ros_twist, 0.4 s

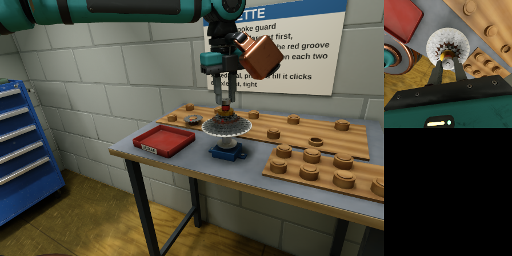R 750 0 172, 0 0 -100, 100 -8 0, 27. Base. Camera 473 -503 351, 30 86 -41, 93 -37 -10

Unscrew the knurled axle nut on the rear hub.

twist: {linear: {x: 0.000, y: 0.000, z: 0.000}, angular: {x: 0.00, y: 0.00, z: 2.07}}
gripper: {position: 0.015}
cmd_vel: {linear: {x: 0.000, y: 0.000}, angular: {z: 0.000}}
